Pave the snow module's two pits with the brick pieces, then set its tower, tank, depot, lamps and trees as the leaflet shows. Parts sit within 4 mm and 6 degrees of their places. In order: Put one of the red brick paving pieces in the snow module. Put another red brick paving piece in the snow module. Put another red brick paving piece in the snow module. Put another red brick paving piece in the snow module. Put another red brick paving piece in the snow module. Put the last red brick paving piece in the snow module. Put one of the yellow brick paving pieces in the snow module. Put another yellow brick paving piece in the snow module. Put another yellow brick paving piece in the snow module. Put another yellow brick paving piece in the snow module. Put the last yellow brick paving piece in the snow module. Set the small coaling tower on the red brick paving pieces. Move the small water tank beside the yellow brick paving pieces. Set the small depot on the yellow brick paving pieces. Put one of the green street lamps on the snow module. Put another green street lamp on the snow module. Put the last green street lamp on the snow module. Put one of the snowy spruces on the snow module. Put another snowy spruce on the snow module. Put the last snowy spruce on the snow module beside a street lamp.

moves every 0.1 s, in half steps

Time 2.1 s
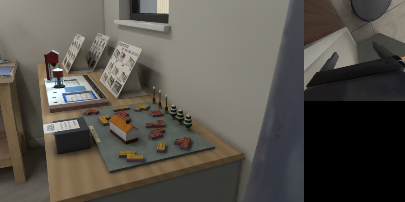C519 R585558341499600500402499478110e529480280

hold
R500494500
R500480500e500482500
R500464500e500464500
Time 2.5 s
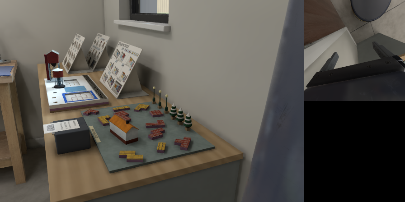C519 R585555341499600500402499478110e529479280

R500454500e500456500
R500456498e500458500
R500462498e500458500
R500478500e500470502
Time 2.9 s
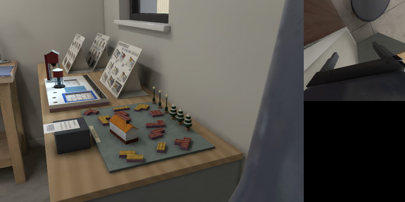C519 R585547341499600500402499478110e529469280

hold
hold
hold
hold
hold
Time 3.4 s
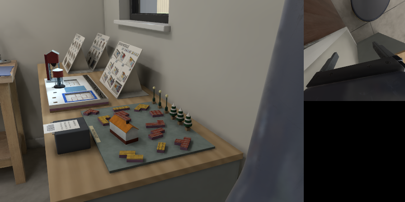C519 R585546341499600500402499478110e529468280

B500501499
B502506496
B504512491
B505519485
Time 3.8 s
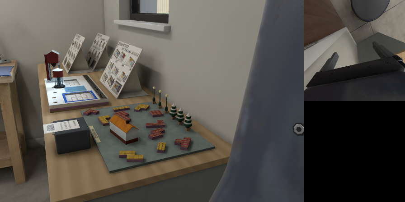C519 R583546340499600500402499480110e527468280

B507525480
B509531476
B511536472
B513541468
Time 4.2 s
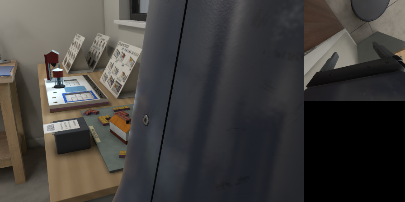C519 R575546336499600500401499488110e515468280

B514546463
B516551460
B517555457
B519559453
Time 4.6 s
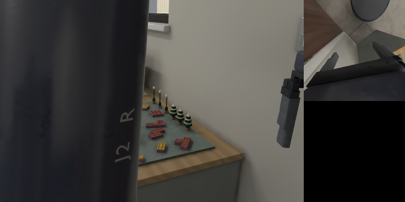C519 R561546331499600500400499501110e496468283

B520561451
B521563450
B521566448
B521567447
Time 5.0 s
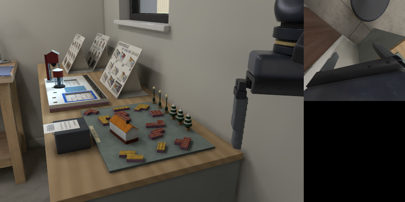C519 R544546327499600500401499517110e472468290

B522568446
B523568446
B523568446
B521566448
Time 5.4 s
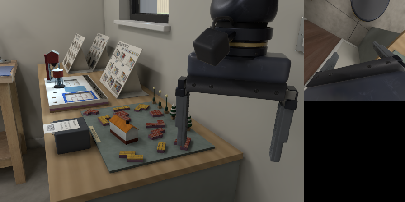C519 R524546327500600500405499533110e448468302

B521565449
B521564450
B519560452
B518556455
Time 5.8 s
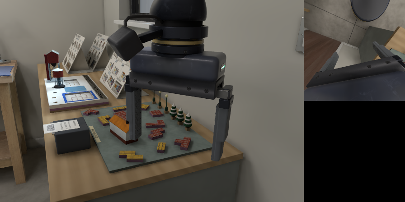C519 R507546328500600500411500547110e427468316

R502500498 B517554457
B516550460
B514545465
B512540468
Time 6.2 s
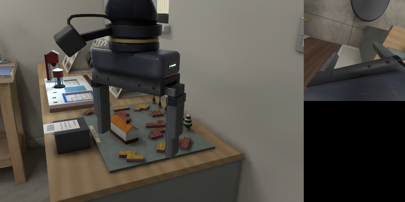C519 R496546332500600501417499556110e413468329

B510535473
B509529477
B507523482
B505517487
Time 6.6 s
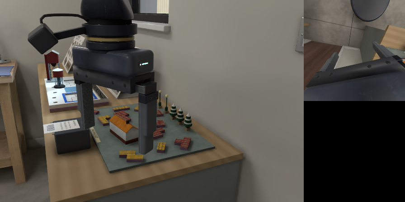C519 R487546335500600501421499562110e405468338

B503510492
B501504496
B501506495
B504514489
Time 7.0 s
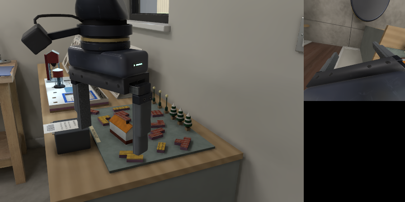C519 R486546334500600501423499563110e403468340

B508524481
B511533474
B514542467
B517548461
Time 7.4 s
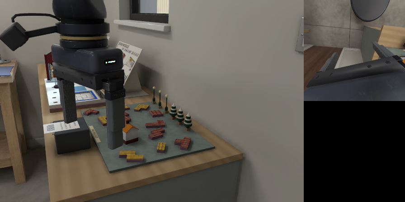C519 R477546339500600501428499570110e396468351

B519554456
B521558452
B522561450
B522563448
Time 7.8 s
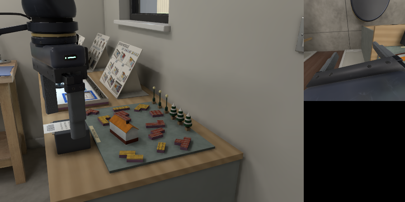C519 R463546348500600501440499580110e386468371

B522562449
B521559452
B520556454
B518552458
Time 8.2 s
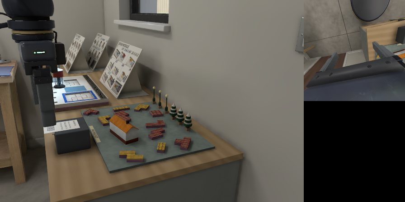C519 R451546359500600501452499588110e378468393

B515545464
B512537470
B510528477
B507519485
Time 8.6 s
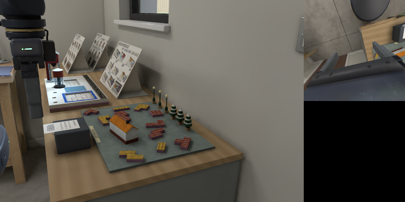C519 R445546366500600500460500592110e375468408

B503509492
hold
hold
hold
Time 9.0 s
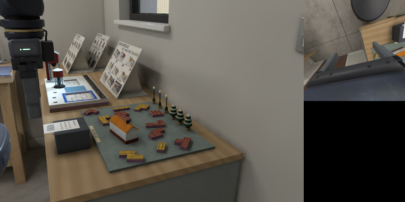C519 R445546366500600501460499592110e374468410

hold
R506488509500500500460
R518478519500502500460
R538484540500508500460
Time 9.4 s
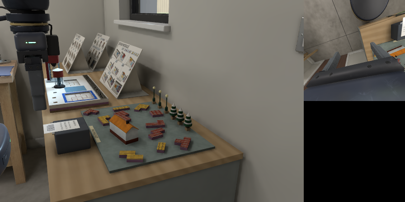C519 R447544368500600501461500592098e375468410

R558500560500514500460
R573516572500518500460
R580528580500520498460
R581536582500522498468
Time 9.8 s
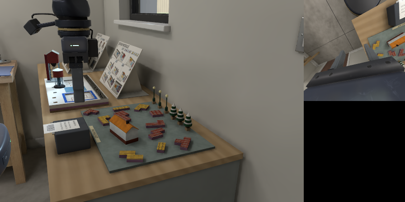C519 R464548386500600500475500597057e383470411

R581540582500522500500
R580544580502522500500
R578546579502520498500
R576546577502520498500
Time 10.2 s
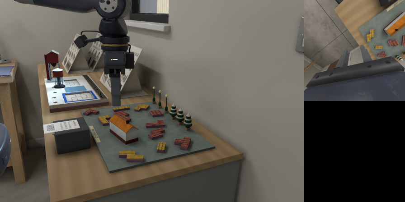C519 R479556401499600500489500599039e398475414

R576548579500520498500
R578552579500520498500
R578554577502520498500
R575556575502520498500
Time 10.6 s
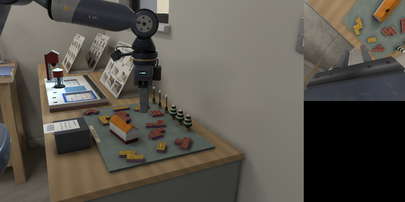C519 R498569421500600500507500600039e414485419

R573558574500520500500
R573560572500520500500
R573562572502520498500
R568566569502518498500
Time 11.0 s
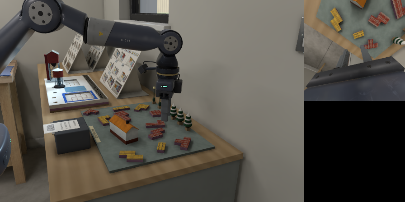C519 R512581435499600500520500598039e431502427

R563568565500516498500
R553564553500512498500
R540556537502508498500
R525546524502504498500
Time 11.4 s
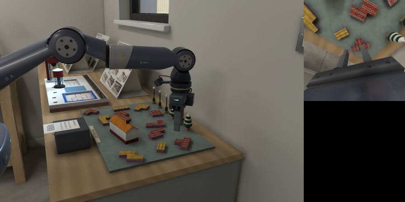C519 R525597448499600500530500595039e442523434

R512534512
R505516503
hold
hold
hold
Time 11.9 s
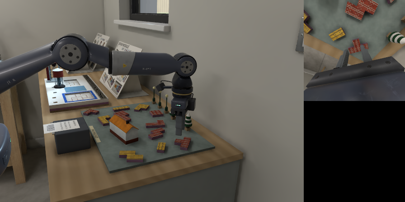C519 R526600449500600500530500595039e443528435

hold
R498498498
R497498496
hold
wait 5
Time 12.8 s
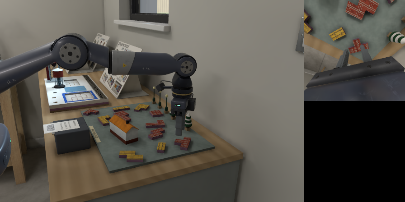C519 R526600449500600500530500595039e443528434

R496522509500500500494
R495544517
R497546515
R498532509
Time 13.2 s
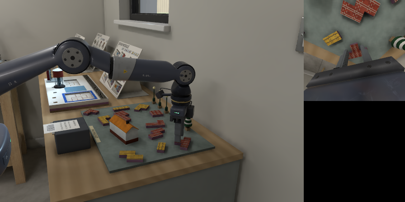C519 R526608451500600500530500595039e444531436

R497520505
R498510502
hold
R498498498
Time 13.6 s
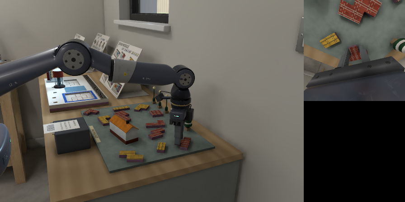C519 R525611452500600500530500595033e444532436

hold
hold
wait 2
R498500498500500500485
hold
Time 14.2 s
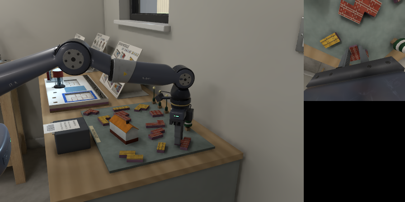C519 R525611452500600500530500595025e444532436

hold
hold
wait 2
R498480500
R493460505
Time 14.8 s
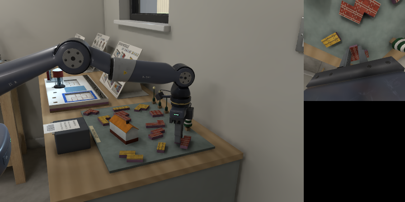C519 R525608452500600500530500595024e444531436

R468450524500504500500
R441450546500508500500
R422454564500512500500
R410462574500518500500
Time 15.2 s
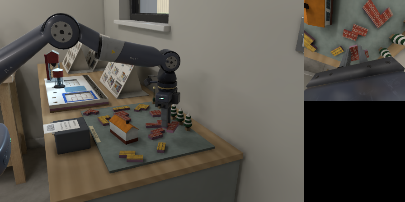C519 R514599461500600500535500594024e436514440

R407470577500520500500
R405474577500520500500
R403478577500520502500
R403482579500520502500
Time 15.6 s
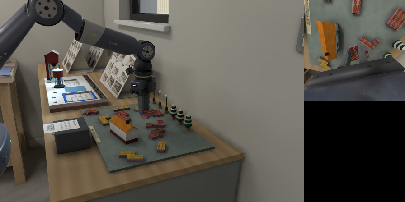C519 R491593481500600499551501586024e422499448

R405484579502520500500
R405486577502520500500
R403488579500520502500
R403490579500520502500
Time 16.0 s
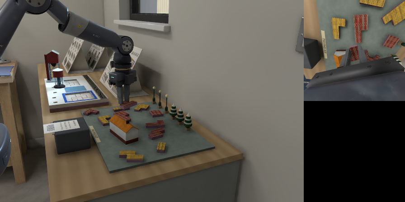C519 R470591499500600499564501577024e410491455

R403492579500520500500
R403492577500520500500
R401494580502520500500
R405496579502520502500
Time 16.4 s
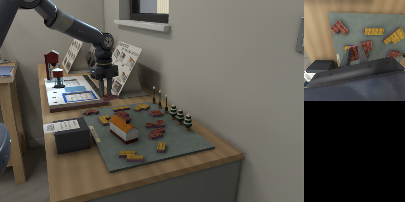C519 R448589517500600499575500566024e399488462

R405498579500520502500
R405500579500520500500
R405502577502520500500
R403506577502520502500
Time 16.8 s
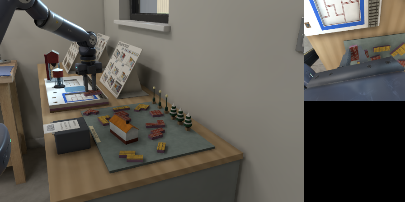C519 R427590535500600499584500554024e390488470

R407510577500520502500
R408516574500520500500
R421522564502516500500
R438524550502510502500
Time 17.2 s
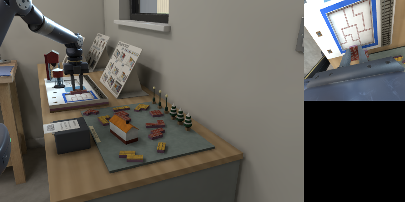C519 R409594550500600499591501542024e383493480

R459526532502506502500
R479526516
R491516506
R496504501500500500500
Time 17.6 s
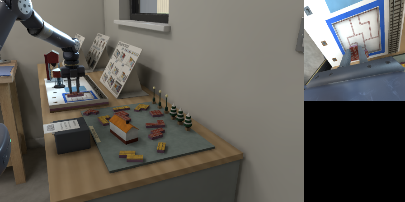C519 R404599554499600499592501540024e381497484

hold
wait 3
R502498498
R504498497
hold
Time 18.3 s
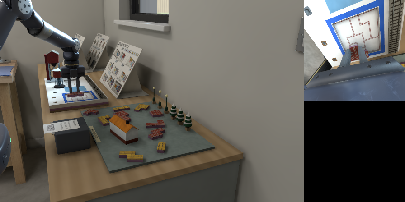C519 R405599554499600499592501540024e381497485

hold
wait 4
R499500496
R499504496
R499508496
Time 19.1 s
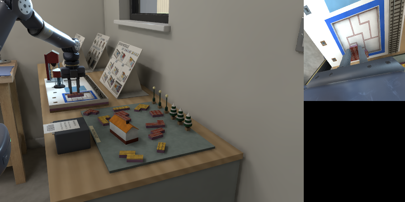C519 R405600554499600499592501540024e381497485

R499510494
R499510494
R499508494
R499508496
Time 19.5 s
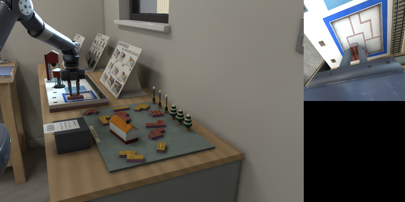C519 R404602553499600499592501540024e381497485

R500508498
R500506498
R500506498
R499506496
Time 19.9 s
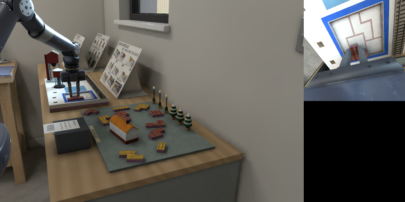C519 R405604553499600499592501540024e381498486

R497506496
R497504496
R499504496
hold
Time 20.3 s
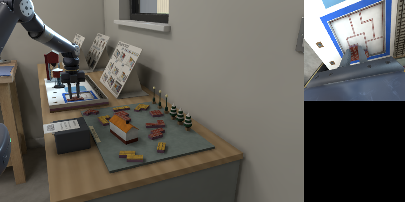C519 R404605552499600499592501540024e381499486

hold
R500498498500500500510
R500498498500500500509
hold
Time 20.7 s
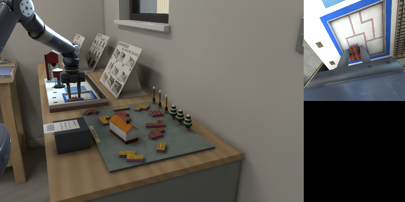C519 R404605552499600499592501540033e381499486

hold
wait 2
R501482496
R506466489500496500532
R522464467500482500500
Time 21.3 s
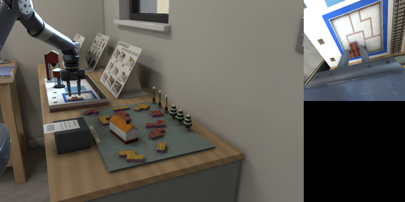C519 R406601551499600499590501543038e381497484

R540470444500466500500
R553480427500454500500
R562490417500448500500
R562500419500446500500
